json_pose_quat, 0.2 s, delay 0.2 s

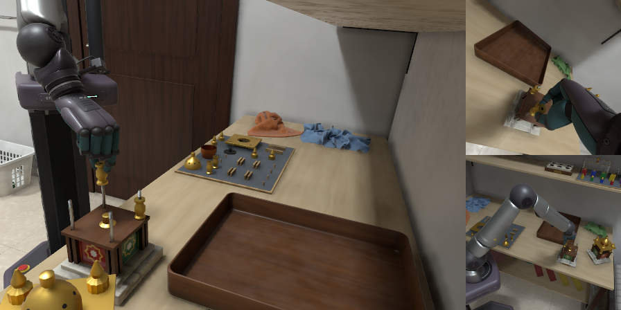R 644 7 202, 0 0 -100, 86 50 0, 7, tips 16 30 124, 16 60 126, 7 45 63, -10 43 56, -22 42 51. Camera 1263 -113 472, -77 52 -37, 53 84 8
{"arm": {"position": [0.644, 0.007, 0.202], "rotation": [0.003, 0.499, 0.867, -0.001], "gripper": 0.007, "thumb": [0.016, 0.030, 0.124], "index": [0.016, 0.060, 0.126], "middle": [0.007, 0.045, 0.063], "ring": [-0.010, 0.043, 0.056], "little": [-0.022, 0.042, 0.051]}}

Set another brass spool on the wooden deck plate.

{"arm": {"position": [0.643, 0.008, 0.197], "gripper": 0.000, "thumb": [0.017, 0.042, 0.121], "index": [0.018, 0.048, 0.122], "little": [-0.021, 0.041, 0.051]}}
